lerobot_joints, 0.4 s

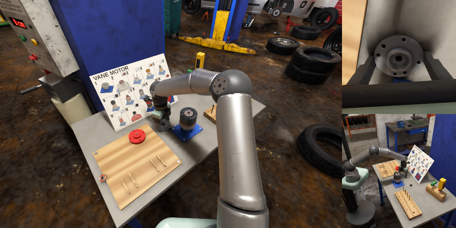R joints 3 50 40 87 -38 61 -17, 569 214 6, -4 -8 -100, 91 -40 0, 83. Torso joints 489. Base. Head 2 45. Camera 14 153 645, 70 3 -71, 4 -100 0
{"j1.pos": 2.7, "j2.pos": 50.1, "j3.pos": 40.4, "j4.pos": 87.3, "j5.pos": -38.2, "j6.pos": 61.3, "j7.pos": -17.0, "grip.pos": 76, "t1.pos": 488.7, "forward.pos": 0.0, "left.pos": 0.0, "turn_left.pos": 0.0, "pan.pos": 2.2, "tilt.pos": 45.2}

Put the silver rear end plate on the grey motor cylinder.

{"j1.pos": 2.8, "j2.pos": 49.0, "j3.pos": 40.7, "j4.pos": 87.0, "j5.pos": -37.2, "j6.pos": 62.4, "j7.pos": -16.6, "grip.pos": 67, "t1.pos": 488.8, "forward.pos": 0.0, "left.pos": -0.1, "turn_left.pos": 0.0, "pan.pos": 2.0, "tilt.pos": 45.2}
